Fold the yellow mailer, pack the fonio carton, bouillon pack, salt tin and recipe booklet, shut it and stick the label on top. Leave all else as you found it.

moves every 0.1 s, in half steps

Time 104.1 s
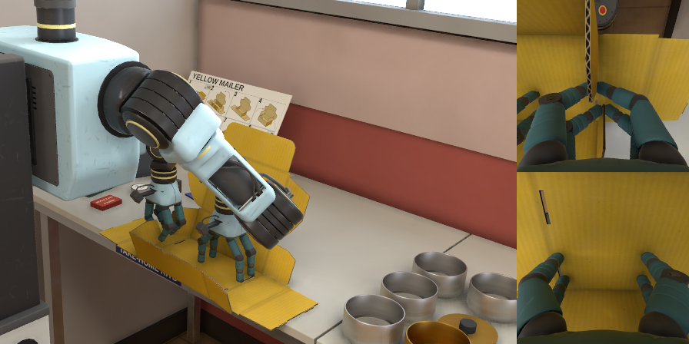C520 R492681590500600500425500566103t519440631i519559631m481559631r481441631e511618517 L454676615500600500427500568000t519497626i519484629m481493626r481509627e378615624

Lm500511494r500488494
hold
Lt500494497i500513495m500512492r500487492
Lt500490495i500511496r500488493
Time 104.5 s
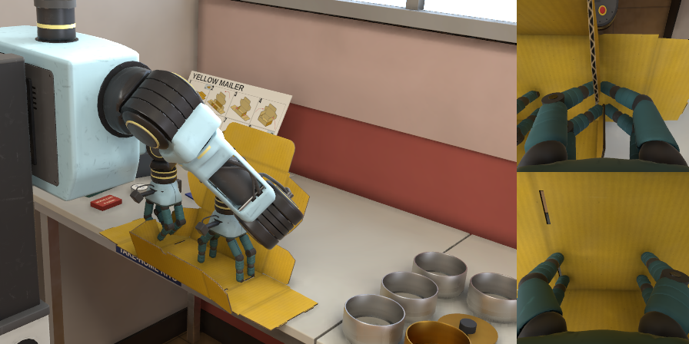C520 R492681590500600500425500566103t519440631i519559631m481559631r481441631e511618517 L454676615500600500427500568000t519502627i519488628m481494626r481508627e378615624

Lt500486493
Lt500484492i500511495
hold
hold
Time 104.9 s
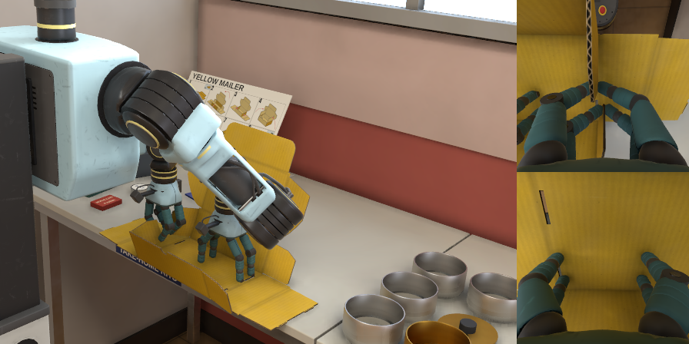C520 R492681590500600500425500566103t519440631i519559631m481559631r481441631e511618517 L454676615500600500427500568000t519498627i519485629m481494626r481508627e378615624

hold
R499520496506500494500t500501501 L505504493
R499520496510500491500i500500501m500500501r500500501 L510508489
R499520496510498491500t500500501i500501501m500502501r500499501 L514512484
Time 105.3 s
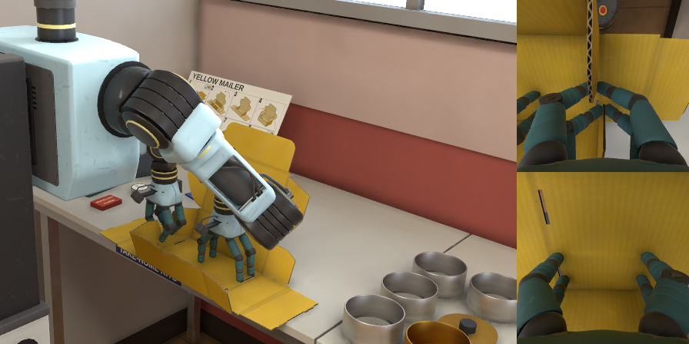C520 R492681590502600502425500566103t519440631i519559630m481559631r481441631e511618516 L454676614500600500427500568000t518497627i519484629m481494626r481508627e379616624

R501518496t500499500i500502500m500503500r500498500 L515514482
R501514496501500498500i500503500 L515518482
R501506496497500501500 L517518483
R501498496494500504500t499499500i500503500 L517520483
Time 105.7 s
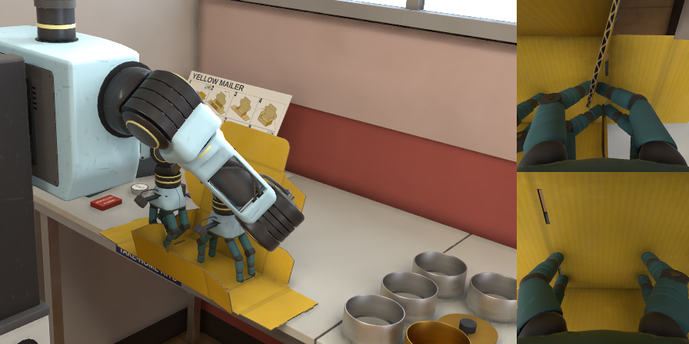C520 R492681590503600503425500566104t519439631i519560631m481561631r481439631e511618515 L457677612500600500427500568000t518496626i519483629m481494625r481508627e382617622

R499490496494500504500i500503500 L516520484t501501499
R496482486496502505500t499498500 L514518484t502502498
R491474476497504503500t500499500 L512518485t502502497
R487474466497506501500i500499500e515492476 L510518489t503498496i500512495
